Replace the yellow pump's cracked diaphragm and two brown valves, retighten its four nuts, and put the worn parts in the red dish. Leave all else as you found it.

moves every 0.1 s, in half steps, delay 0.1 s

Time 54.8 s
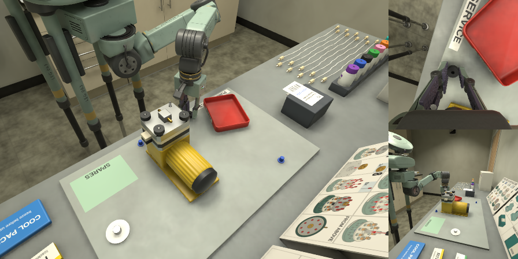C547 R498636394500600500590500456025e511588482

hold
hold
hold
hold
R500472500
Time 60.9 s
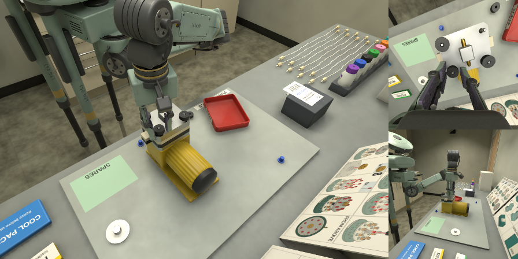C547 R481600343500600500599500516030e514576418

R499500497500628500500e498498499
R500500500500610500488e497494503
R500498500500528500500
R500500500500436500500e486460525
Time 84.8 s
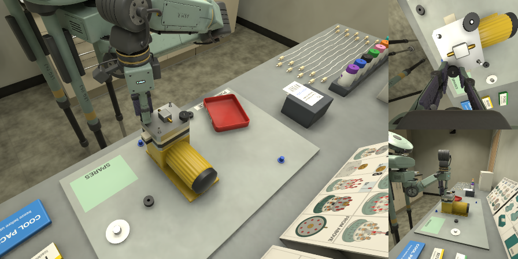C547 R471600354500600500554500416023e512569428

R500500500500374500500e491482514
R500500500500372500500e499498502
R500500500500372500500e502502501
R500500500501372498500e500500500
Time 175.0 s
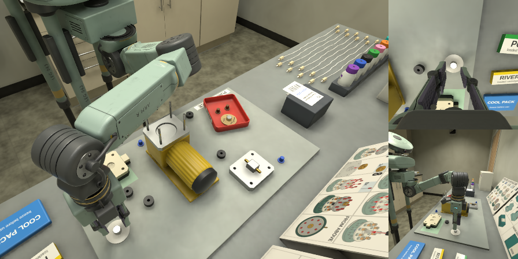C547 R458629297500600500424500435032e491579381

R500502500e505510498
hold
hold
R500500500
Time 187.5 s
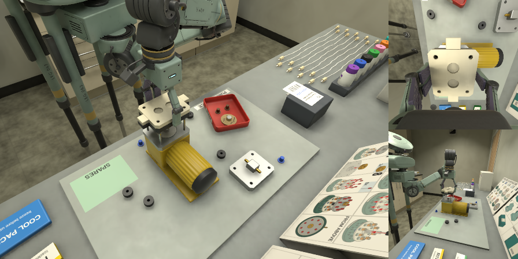C547 R483598355500600500565500424086e515574431

R500508500
R500508500
R500508500
R500510500
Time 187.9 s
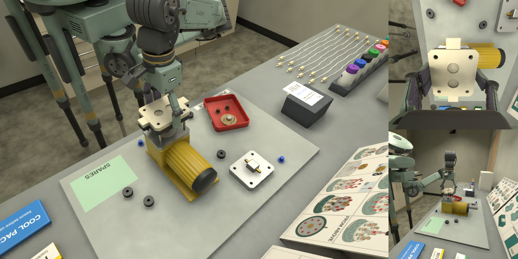C547 R483600355500600500565500424086e516574431

R500508500
hold
hold
hold
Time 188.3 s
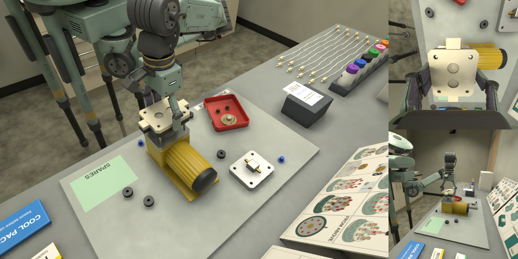C547 R483602355500600500565500424086e516575431

R499512502
R499526502
R502536501
R500534500
R500530500
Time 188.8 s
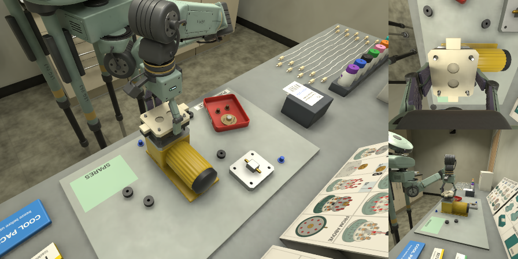C547 R483607355500600500565500424086e517578432

R500524500
R500514500
R500506500500500500511
R500502500
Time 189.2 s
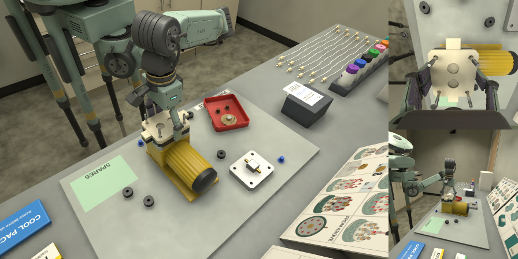C547 R483612355500600500565500424086e518580432

hold
hold
hold
hold
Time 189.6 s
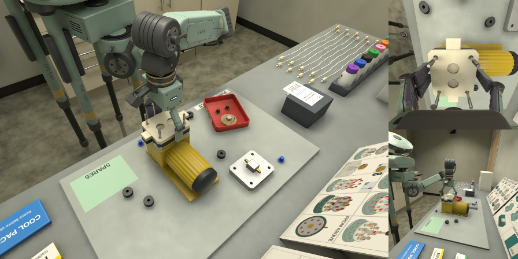C547 R483612355500600500565500424097e518580432

R500474500
R500450500
R498432499
R497434501
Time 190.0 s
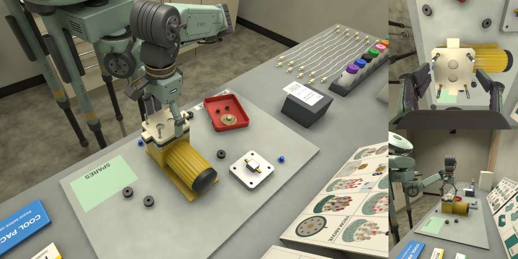C547 R483604355500600500565500424097e516576431

R497436501500506500500
R492438505498514499460
R462448516497536497460
R430460527496558492460
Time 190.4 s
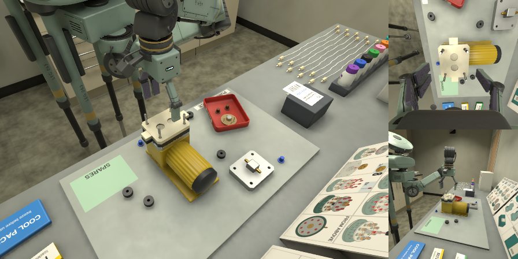C547 R480591356501600499555499417093e514571430

R412482535497568490460
R411506537497570490460
R424548531499574491460e507522481
R442586523500580489460e514530492
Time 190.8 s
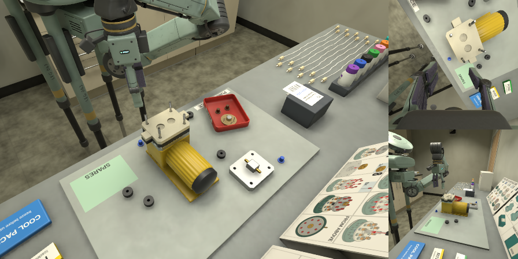C547 R463592363507600494509494401060e513572425

R462616516502584488468e520542497
R478622509503584486500e522544500
R488616504503576486500e520548497
R495592502502562490500e513526511
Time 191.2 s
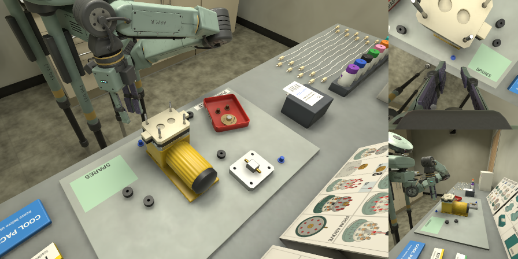C547 R457616365513599490452498412028e517581424

R497552501502536494500e506506513
R500520500e502498507
R500504500e501500503
hold
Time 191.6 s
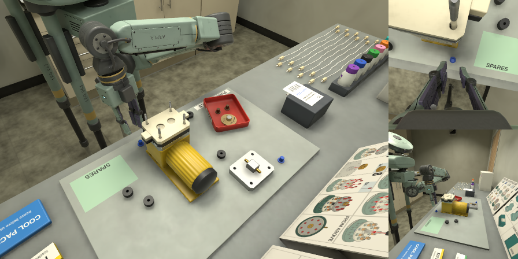C547 R456623365514598489438500421028e518581426

hold
hold
R506512496
R512526492
R514534490
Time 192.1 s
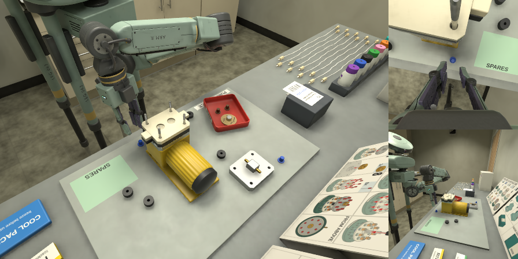C547 R457625365514598489439500421028e518583426

R512536492
R509540493
R507542494500500500479
R504530495
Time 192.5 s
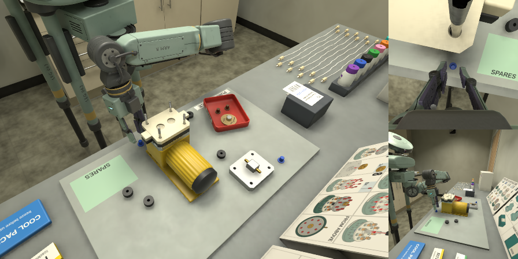C547 R460632363514598489439500421028e520587426

R503514499
hold
hold
hold
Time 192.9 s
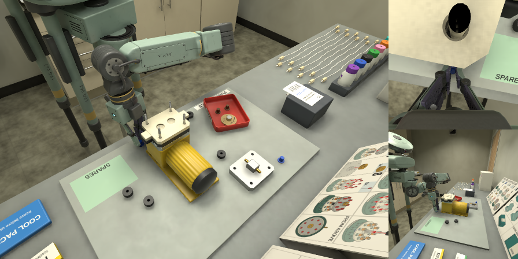C547 R460635363514598489438500421010e520588427

R497482503
R494466504500500500496
R491458507
R488460508
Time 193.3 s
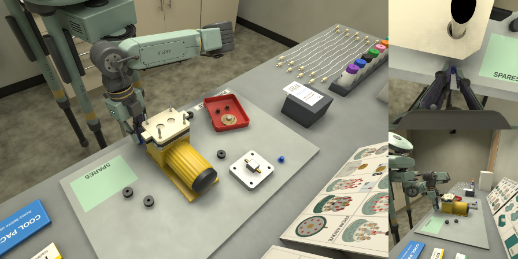C547 R459631364514598489438500421009e519585427

R488462510
R488458508
R493444506500492500500
R502426501501480503500
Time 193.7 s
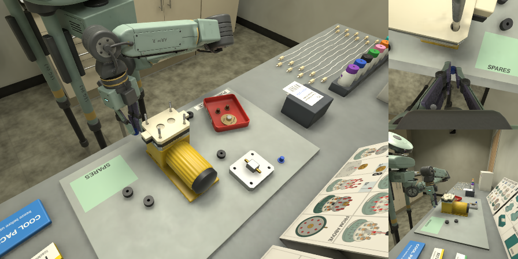C547 R457622365514598489439500421009e517580427

R511402498501470503500
R522386493502464501500
R538384489501462498500
R558392481501462498500
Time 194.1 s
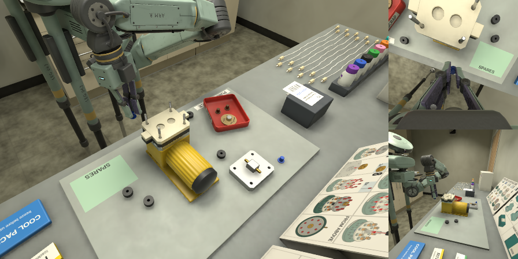C547 R460602365514599493457500410009e512569429

R585418474500462500500
R603448470500462500500
R600484472499466497500
R581510477500474496504
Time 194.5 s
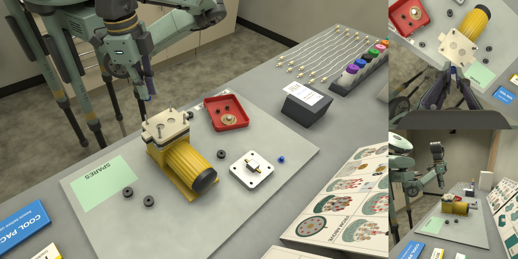C547 R477587360515599497482500402009e510565431

R548536486500484496500
R520552493499492497500
R505562498
R500560500
